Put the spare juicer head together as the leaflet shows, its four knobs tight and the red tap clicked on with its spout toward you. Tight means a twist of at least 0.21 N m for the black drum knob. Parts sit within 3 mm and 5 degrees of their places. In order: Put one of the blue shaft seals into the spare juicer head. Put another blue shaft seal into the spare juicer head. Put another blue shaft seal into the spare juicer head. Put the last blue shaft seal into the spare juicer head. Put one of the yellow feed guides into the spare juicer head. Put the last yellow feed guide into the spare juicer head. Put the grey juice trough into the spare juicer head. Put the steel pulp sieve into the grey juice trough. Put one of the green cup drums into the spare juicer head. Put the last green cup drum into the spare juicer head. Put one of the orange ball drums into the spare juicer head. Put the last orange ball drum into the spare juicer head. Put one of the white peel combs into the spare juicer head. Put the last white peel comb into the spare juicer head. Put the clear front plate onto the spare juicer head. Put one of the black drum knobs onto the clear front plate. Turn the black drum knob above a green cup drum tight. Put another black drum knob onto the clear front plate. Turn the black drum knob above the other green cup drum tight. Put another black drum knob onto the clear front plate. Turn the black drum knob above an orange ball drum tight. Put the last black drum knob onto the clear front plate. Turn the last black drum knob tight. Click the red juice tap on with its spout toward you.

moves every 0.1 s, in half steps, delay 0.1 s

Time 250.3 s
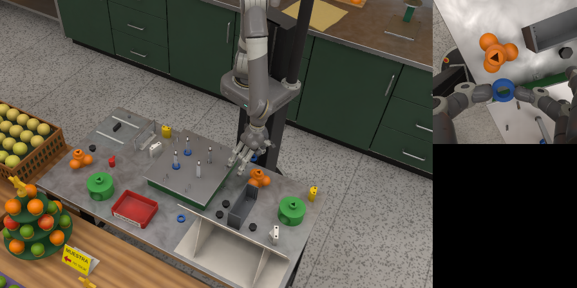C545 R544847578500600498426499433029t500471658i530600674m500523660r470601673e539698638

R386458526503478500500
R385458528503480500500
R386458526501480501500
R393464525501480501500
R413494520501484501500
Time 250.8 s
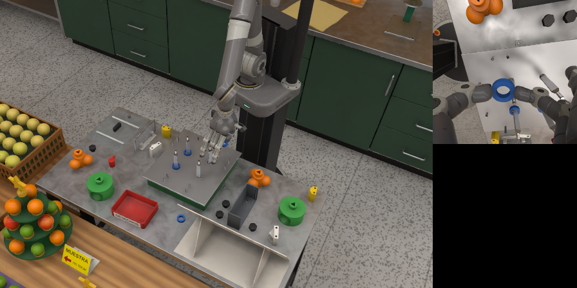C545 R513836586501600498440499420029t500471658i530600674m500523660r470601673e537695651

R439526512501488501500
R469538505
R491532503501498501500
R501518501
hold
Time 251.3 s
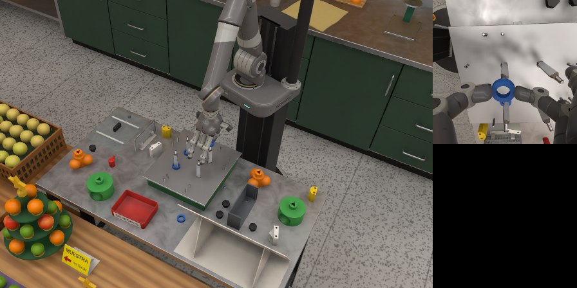C545 R505843588501600499445500416029t500471658i530600674m500523660r470601673e530697646

hold
hold
R501516499501500501500
R501532499
R500538497
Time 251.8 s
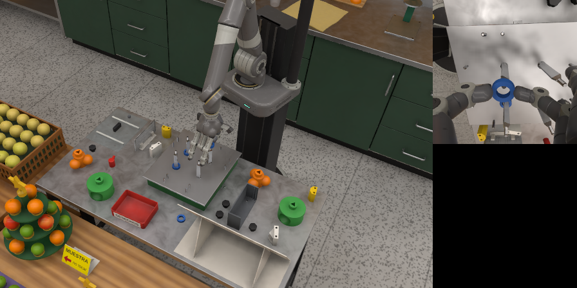C545 R505846588501600500445500416029t500471658i530600674m500523660r470601673e528698643

R500538500
R500540503
R501544501497500503500
R500550500494500503500
R500552500494500503500
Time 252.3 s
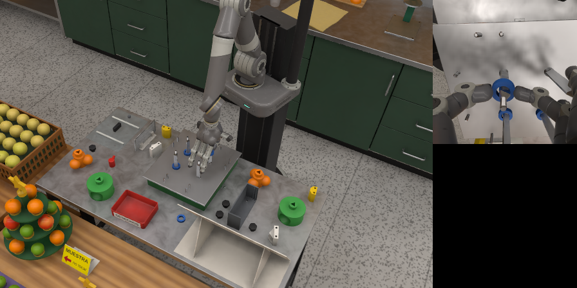C545 R505858588500600499445499416029t500471658i530600674m500523660r470601673e522703634

R499550501494500503500
R501548501494500503500
R501538501496500504500
R500526500
R500512500
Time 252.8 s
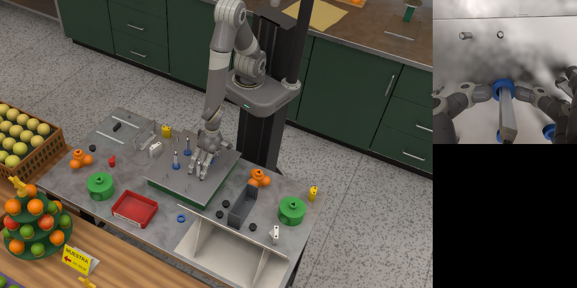C545 R505870588497600495445494417029t500471658i530600674m500523660r470602673e519708625

hold
hold
R500504500501502499500t500502499m500498499
R500506500t500499500i500501500m500499500r500501500
Rt500498500i500501500m500501500r500500501
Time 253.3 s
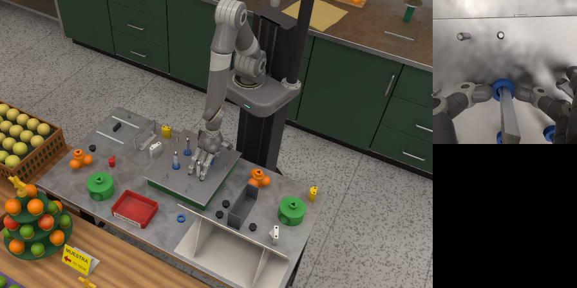C545 R505870588496600493445492417029t500471658i530601673m500523660r470602673e520709624

Rt500497500i500499500m500503500r500499500
Rt500496500i500499500m500504500r500500499
Rt500493501i500505497m500510500r500506496
Rt500496500i500512493m500508500r500512492
R499498501t500499500i500515491m500503500r500513491
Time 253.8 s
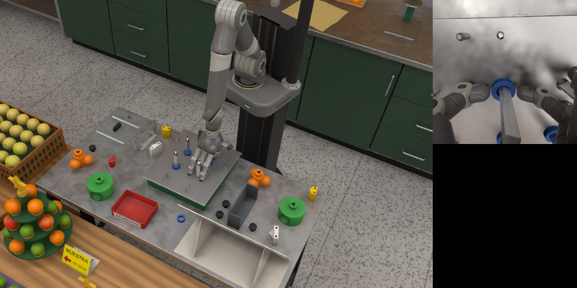C545 R505871588496600493445492417042t500466657i530606670m500531660r470608669e520709624

R500474500t500494505i500518486m500508507r500515489
R500444500t500489514i500512490m500514517
R500414500t500477518m500523517
R499394496t500473514i500504497m500520509r500504497
R497384491t500473507m500524503
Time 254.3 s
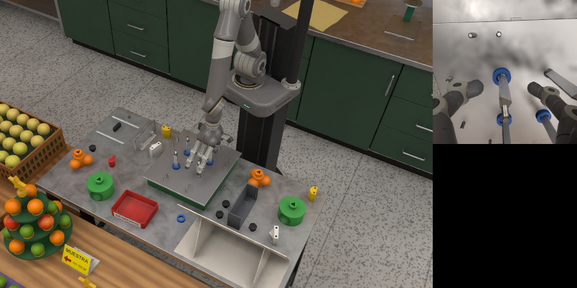C545 R505853587496600494445493417084t500446674i530624657m500553678r470623658e527700640

R496382487500498500500
R489388472496498504500t500491499
R481400454491498506500t500496499
R469420430489498505500
R461442410486498508500
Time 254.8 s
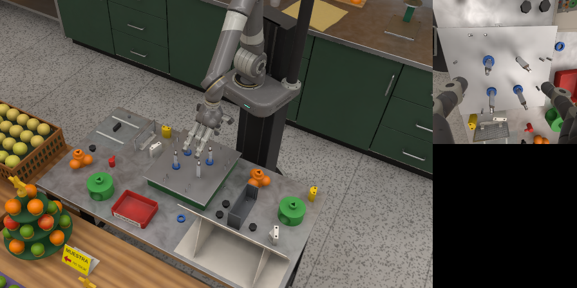C545 R501824577492599487446485417119t500428676i530625657m500570678r470625657e539694656

R455468399483496511500
R455486393481496512500
R454496392479496512500
R452500393477496514500
R454506394477498514500
